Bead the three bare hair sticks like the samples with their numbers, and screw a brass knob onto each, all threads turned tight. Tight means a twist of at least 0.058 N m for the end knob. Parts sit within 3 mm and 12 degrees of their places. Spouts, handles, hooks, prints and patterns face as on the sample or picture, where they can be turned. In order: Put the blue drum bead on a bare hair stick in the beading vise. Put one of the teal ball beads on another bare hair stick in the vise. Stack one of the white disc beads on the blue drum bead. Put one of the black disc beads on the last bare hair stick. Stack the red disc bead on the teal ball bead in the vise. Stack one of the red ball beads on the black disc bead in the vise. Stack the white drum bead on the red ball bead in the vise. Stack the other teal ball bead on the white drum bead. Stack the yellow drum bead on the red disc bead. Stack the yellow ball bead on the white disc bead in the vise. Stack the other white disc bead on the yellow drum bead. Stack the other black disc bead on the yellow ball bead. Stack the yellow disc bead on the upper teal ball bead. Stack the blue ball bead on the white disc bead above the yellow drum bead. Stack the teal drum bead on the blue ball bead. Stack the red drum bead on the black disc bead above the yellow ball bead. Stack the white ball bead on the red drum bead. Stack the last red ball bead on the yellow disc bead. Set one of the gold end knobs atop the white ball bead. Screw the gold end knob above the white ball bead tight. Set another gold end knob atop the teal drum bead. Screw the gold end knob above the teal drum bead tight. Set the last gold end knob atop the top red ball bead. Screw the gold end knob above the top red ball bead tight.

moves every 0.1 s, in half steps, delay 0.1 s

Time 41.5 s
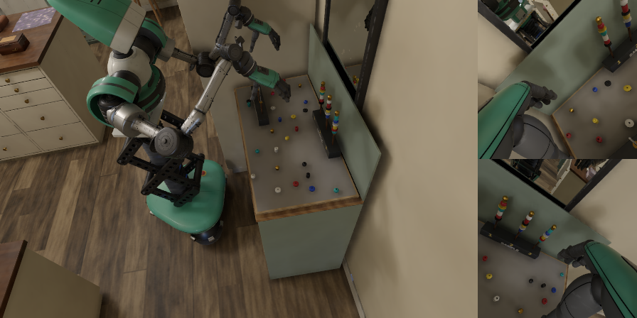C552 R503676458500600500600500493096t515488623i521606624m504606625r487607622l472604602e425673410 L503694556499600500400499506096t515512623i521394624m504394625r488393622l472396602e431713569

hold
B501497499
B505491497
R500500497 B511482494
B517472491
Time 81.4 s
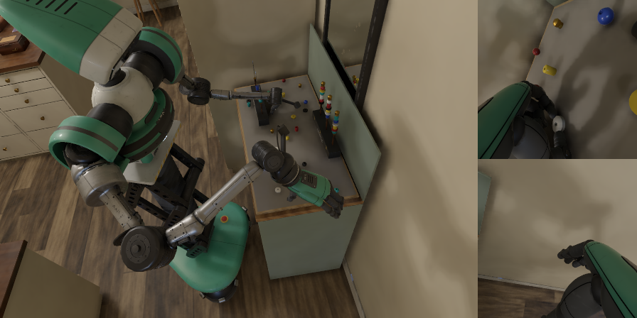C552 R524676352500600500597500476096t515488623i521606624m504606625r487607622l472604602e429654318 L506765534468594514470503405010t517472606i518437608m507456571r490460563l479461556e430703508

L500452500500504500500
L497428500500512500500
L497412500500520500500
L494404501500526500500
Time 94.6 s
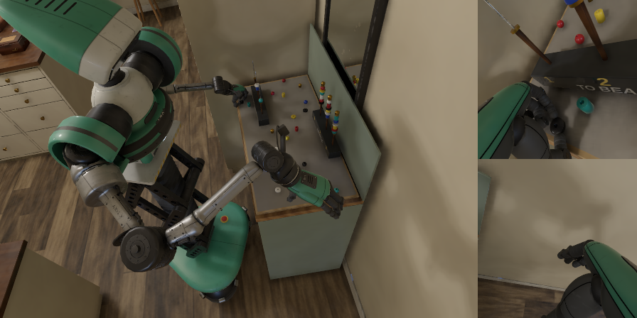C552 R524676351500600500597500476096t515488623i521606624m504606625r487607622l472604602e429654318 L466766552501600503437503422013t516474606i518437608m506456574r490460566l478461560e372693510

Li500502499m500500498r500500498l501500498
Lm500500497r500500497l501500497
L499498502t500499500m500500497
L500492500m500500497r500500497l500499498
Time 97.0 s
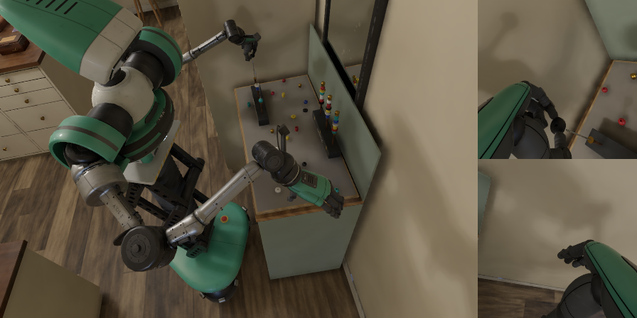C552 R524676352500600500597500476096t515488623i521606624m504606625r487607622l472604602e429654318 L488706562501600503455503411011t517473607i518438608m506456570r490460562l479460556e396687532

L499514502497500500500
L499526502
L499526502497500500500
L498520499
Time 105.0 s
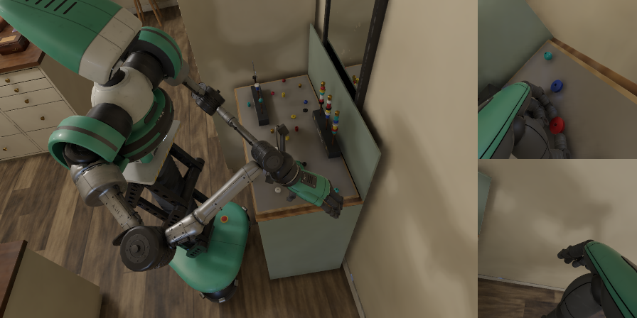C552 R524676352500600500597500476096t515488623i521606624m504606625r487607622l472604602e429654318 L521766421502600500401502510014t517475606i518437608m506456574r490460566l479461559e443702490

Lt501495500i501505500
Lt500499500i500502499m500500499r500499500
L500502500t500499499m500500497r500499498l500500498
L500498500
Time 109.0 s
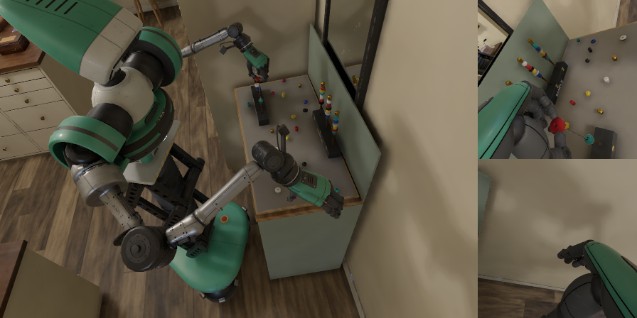C552 R524676352500600500597500476096t515488623i521606624m504606625r487607622l472604602e429654318 L494706517501600498425502566010t517472606i518439608m507456569r490459562l479460556e397681538

L502522501
L500516500
L500516500
L500512500
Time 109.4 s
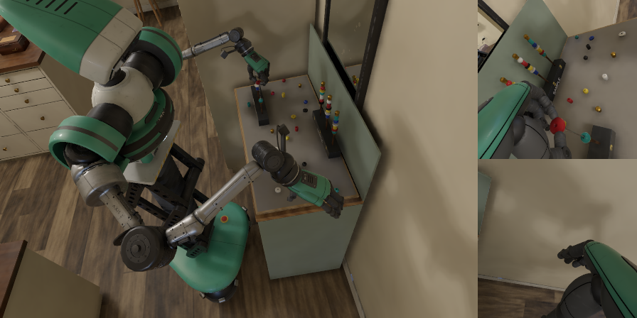C552 R524676352500600500597500476096t515488623i521606624m504606625r487607622l472604602e429654318 L494711517501600498425502566010t517472606i518439608m507456569r490459562l479460556e396682537

hold
hold
hold
L500520500
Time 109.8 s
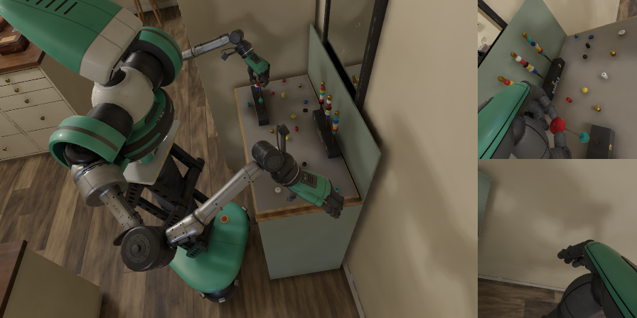C552 R524676352500600500597500476096t515488623i521606624m504606625r487607622l472604602e429654318 L494712517501600498425502566010t517472606i518439608m507456569r490459562l479460556e396682537

L500542500
L500556500
L500558500
L500552500
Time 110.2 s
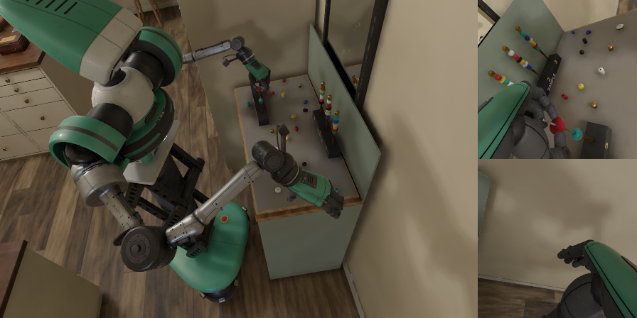C552 R524676352500600500597500476096t515488623i521606624m504606625r487607622l472604602e429654318 L494722517501600498425502566010t517472606i518439608m507456569r490459562l479460556e395684535

L498542499
L498522499
hold
hold
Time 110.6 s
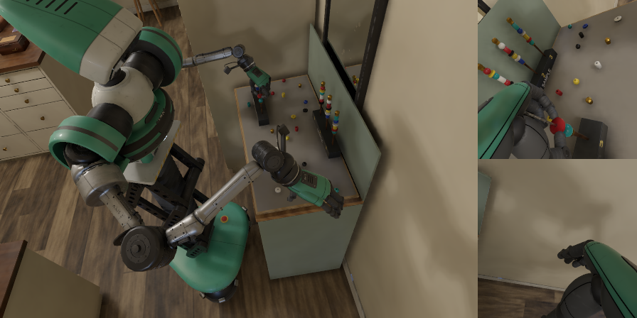C552 R524676352500600500597500476096t515488623i521606624m504606625r487607622l472604602e429654318 L494729517501600498425502566010t517472606i518439608m507456569r490459562l479460556e394686534

L500500500500502500500t499500500
L500498500t499500500i500501500
L500482500t500501500i500499500
L500462500t500501500i500498500
L500442500500498500500t500502500i500498500
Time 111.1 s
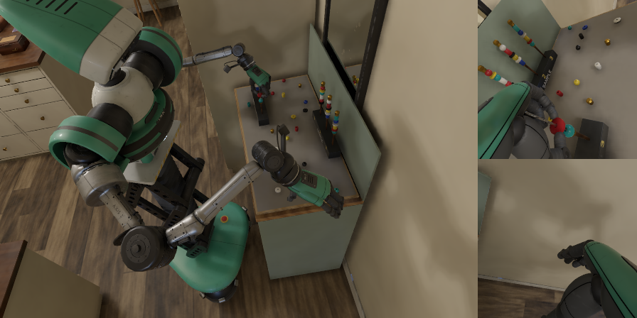C552 R525676352500600500597500476096t515488623i521606624m504606625r487607622l472604602e429654318 L494726517501600498426502567011t517473606i518438608m507456569r490459562l479460556e394685534

L500426500t500503500i500497500
L500420500t500506500i499493499m500500501r500500501l500500501
L500422500t500504500i499492500m500500503r500500502l500500502e513480518
L500434500t500501500m500500504r500501503
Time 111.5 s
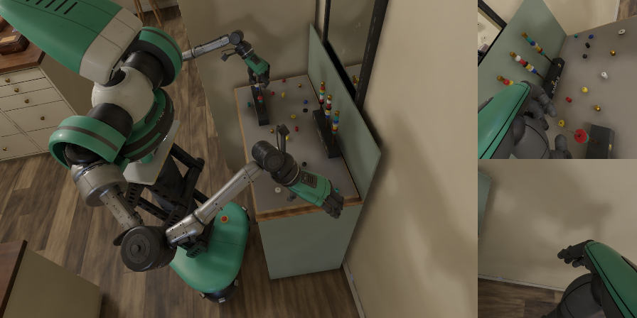C552 R524676352500600500597500476096t515488623i521606624m504606625r487607622l472604602e429654318 L494711517502600498425503566019t517478606i517432608m507456570r490459562l479460556e396683536

L500450500r500500502
L500472500r500500502l500500501
L500490500m500500501
L500498500l500501501
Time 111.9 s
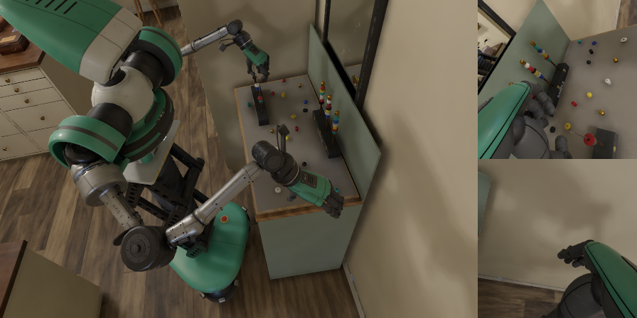C552 R524676352500600500597500476096t515488623i521606624m504606625r487607622l472604602e429654318 L494702517501600498425503566021t517478606i517428608m507456573r490459565l478460558e398680539

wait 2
Lt500502504i499497505
Lt501510513i498486514
Lt500523517i498474516
Lt499530512i499472509
Lt499524504i501482501l501500501
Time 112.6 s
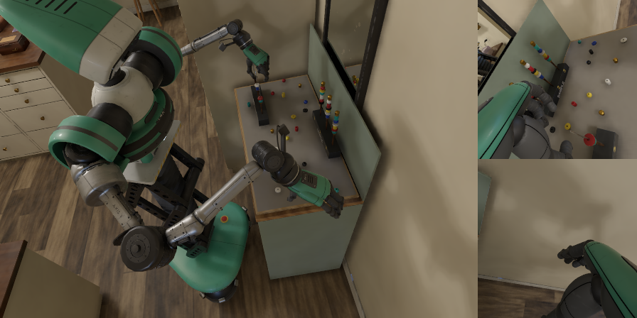C552 R524676352500600500597500476096t515488623i521606624m504606625r487607622l472604602e429654318 L494702517501600498425503566039t518488619i514413623m507456574r490459566l478461559e398680539

Lt498513499
hold
Li500497499
hold
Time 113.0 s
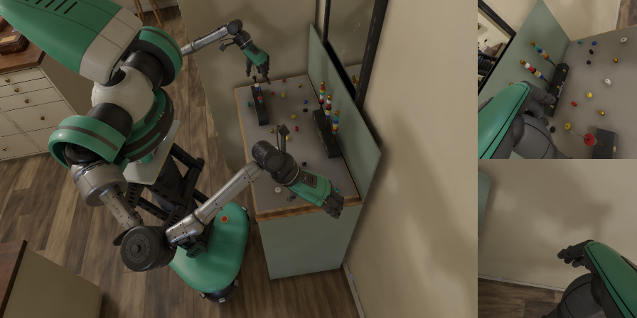C552 R524676352500600500597500476096t515488623i521606624m504606625r487607622l472604602e429654318 L494702517501600498425503566070t515512623i515398625m507456574r490459566l479461560e398680539

L503496505501498498500t500491501i500504500
L511488522506492499500t500485502i500511501
L520484542509484502500t500484501i500512500
L533490565512478502500t500487500i500507499
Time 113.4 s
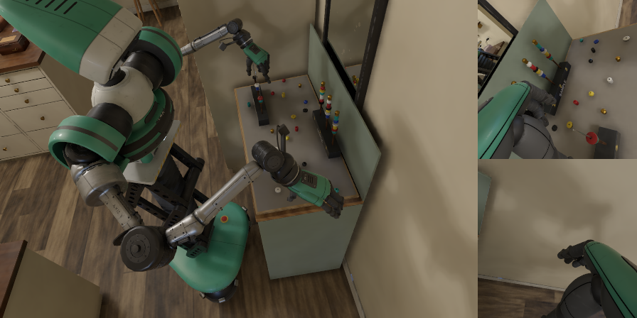C552 R524676352500600500597500476096t515488623i521606624m504606625r487607622l472604602e429654318 L495701519502600500424502565060t515504624i515403626m507456574r490459566l479461560e399680539

L541502579516474500500t500489500i500507499
L543520584518472499500t500487500i500511500
L543536581518470499500t500487500i500513500
L539548575517470501500t500490500i500512500e517486511
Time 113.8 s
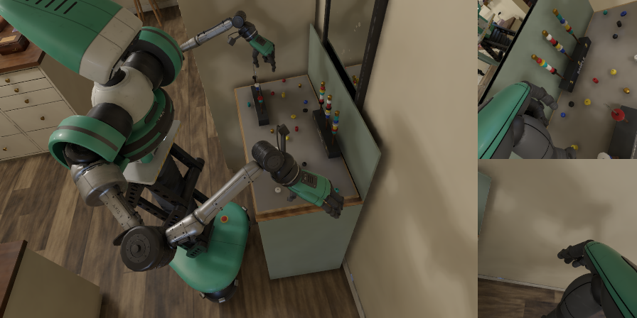C552 R524676352500600500597500476096t515488623i521606624m504606625r487607622l472604602e429654318 L502702535500600510413495550038t515488625i515415625m507456574r490459566l479461560e403676542

L538558571517470501500t500502500i500501500e515488510
L536564570518470499500t500497499i500506499m500500499r500500499l500500499
L534568566518470499500t500499500i500503500m500500501r500501500l500500499
L534572563518470499500t500496500i500504500l500501500
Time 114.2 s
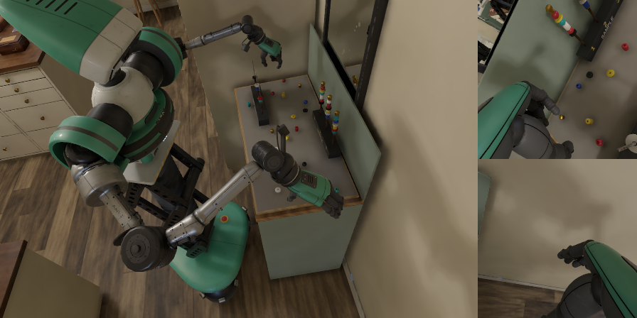C552 R524676352500600500597500476096t515488623i521606624m504606625r487607622l472604602e429654318 L510713551495598522405489528027t515482624i515424625m507456574r490459566l479461560e408674544

L534574560520470501500t500497500i500503500m500500501r500500501l500500501
L534576560520470501500t500494499i500506499m500500499r500500499l501500500
L534576560518470499500t499500500i499500500m499500500r500499500
L532578559518472499500t500498500i500501500
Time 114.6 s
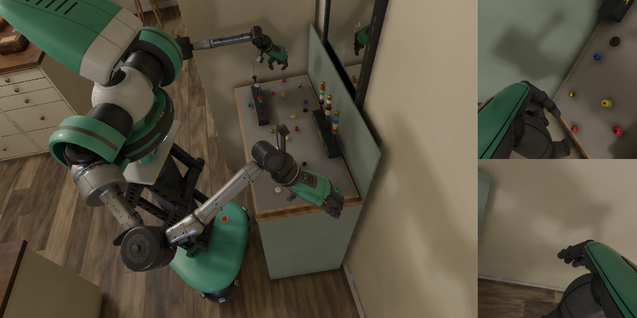C552 R524676352500600500597500476096t515488623i521606624m504606625r487607622l472604602e429654318 L517729565488594533401485505019t515477624i515430625m507457574r490460566l479461560e416674544

L532578556520472498500t501493499i501507499m500500498r500500499l500500499
L530580552518472499500t500499500i500501500m501500500r500501500l500500501
L525574543516474500500t500502501i500498501l500500501
L519558528514480498500i499496501m500500501r500500501
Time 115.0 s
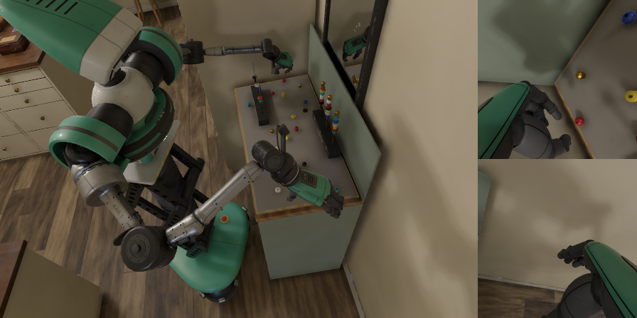C552 R524676352500600500597500476096t515488623i521606624m504606625r487607622l472604602e429654318 L522745578479589541403485482012t516472624i516434624m506457573r490460565l479461559e429678539

L513540513510488498500
L506520502t500501500
hold
hold
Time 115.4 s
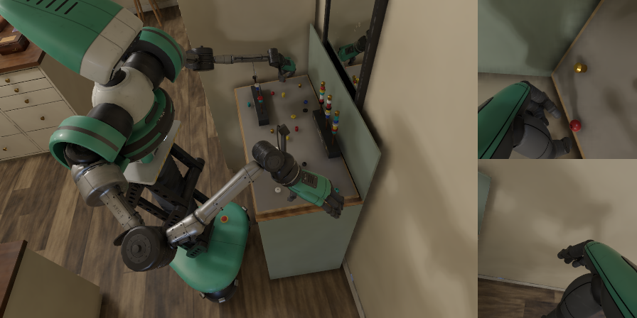C552 R525676352500600500597500476096t515488623i521606624m504606625r487607622l472604602e429654318 L525754582475586544405487471018t515477625i515430625m506457574r490460566l479461560e437682533

hold
L500512500
L498522499502500501500
L498524499
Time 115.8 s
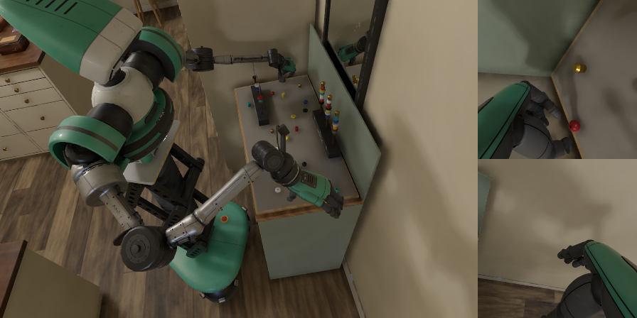C552 R524676352500600500597500476096t515488623i521606624m504606625r487607622l472604602e429654318 L525755582475586545405488471019t515477625i515430625m506457574r490460566l479461560e437682532

L500522500
L500518500
L500514500
hold
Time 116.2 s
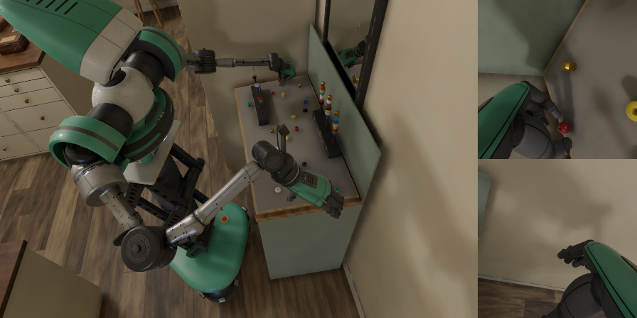C552 R524676352500600500597500476096t515488623i521606624m504606625r487607622l472604602e429654318 L525760582475586545405487471019t515477625i515430625m506457574r490460566l479461560e439684530

hold
hold
L499502502499500502500t500496500i500503500
Lt500494500i500505500
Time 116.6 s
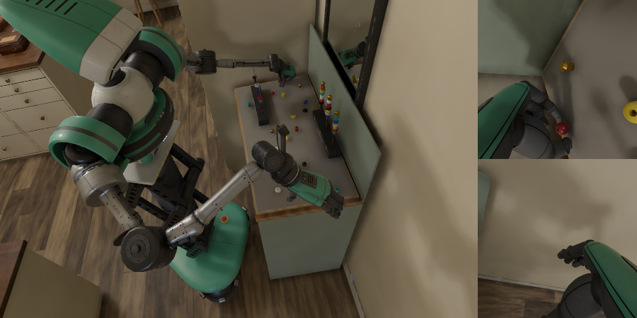C552 R524676351500600500597500476096t515488623i521606624m504606625r487607622l472604602e429654318 L525760582475586545405487471018t515477625i515430625m506457574r490460566l479461560e439684530

L497502500t500494500
L497502500500498500500t500494500i501506500
Lt500495500i501507500
L497502500499500502500t500495500i501507500
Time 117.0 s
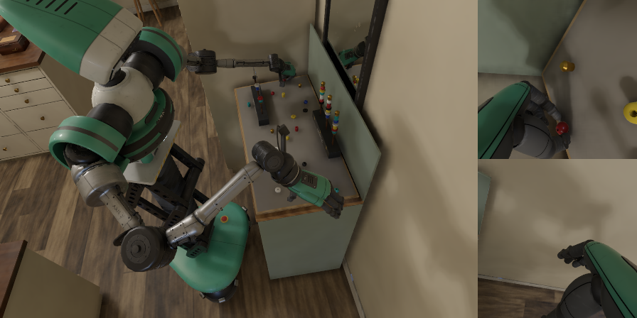C552 R524676351500600500597500476096t515488623i521606624m504606625r487607622l472604602e429654318 L525760582475586545405487471010t515470625i515433626m506457574r490460566l479461560e440684530

Lt500495500i501508500
L497504500500500500500t500495500i501509499
Lt500497499i501507498l500500499
L497500500t501493497i502511496m500500498r500500497l500500498
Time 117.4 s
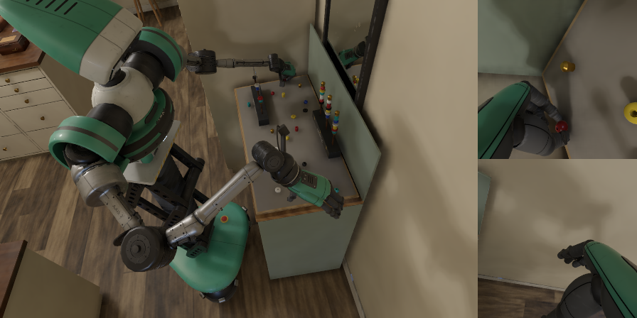C552 R524676351500600500597500476096t515488623i521606624m504606625r487607622l472604602e429654318 L525760582475586545405488471005t515467625i515436627m506457574r490460566l479461560e439684530

L497486500t501491496m500500497l501500497
L499462502t501491497i501507498m500500497r500500497
L497430500t501494498i501504499m500500497r500500497l501500497
L494406498m500500497
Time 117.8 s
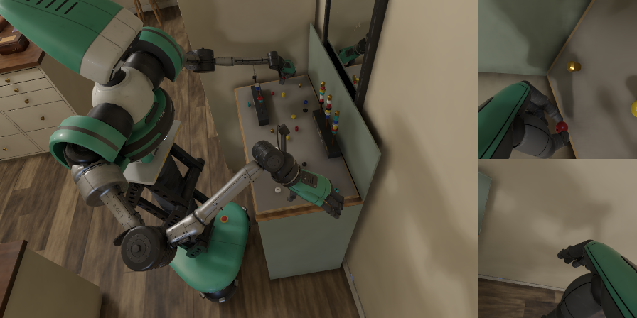C552 R525676352500600500597500476096t515488623i521606624m504606625r487607622l472604602e429654318 L524755582475586545405487471005t515467624i515438626m507457571r490460563l479461557e437683532

L485394493m500500497r500499498l500499498
L477394487t501494499
L465398480t501493498i500506498r500499499l500499499
L454404474t501492498i500507498m500500499r500499498
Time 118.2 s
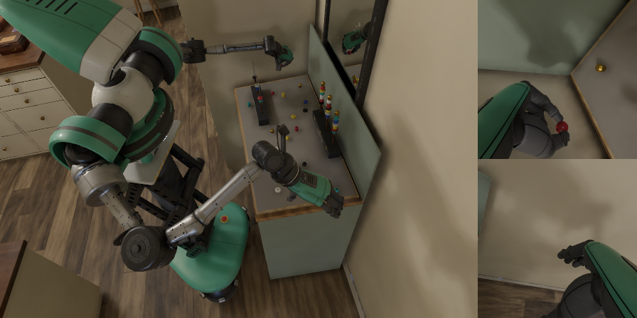C552 R524676352500600500597500476096t515488623i521606624m504606625r487607622l472604602e429654318 L521734580475586545405488471005t515467624i516438626m507456568r490459561l479460555e428676540

L444412468t501491498i501508498m500499498l500499498
L435420463i501509498r500499498
L426428458m500500497r499499498l500499498
L420436456m500500498
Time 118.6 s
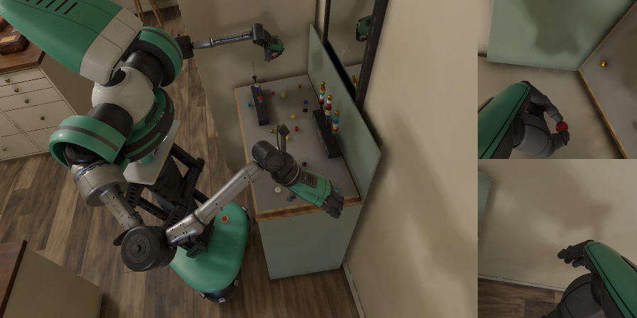C552 R524676352500600500597500476096t515488623i521606624m504606625r487607622l472604602e429654318 L509716573476586545405488471005t515467625i515438626m507455566r490458559l479459553e415673545

L419442458t501491497m500500498r500499498
L420448459
L434464464
L452480474
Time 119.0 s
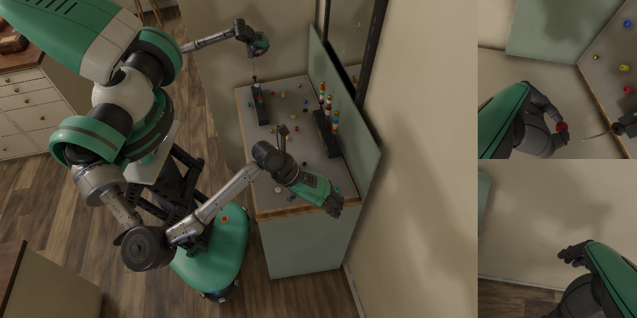C552 R524676352500600500597500476096t515488623i521606624m504606625r487607622l472604602e429654318 L493704563476586545405488471005t515466624i515438626m507456564r490457557l478458552e401677542

L476492486
Lt501492498i501507498
Lt501493498r499500501
Lt501495499i501505499m500500502l500501501
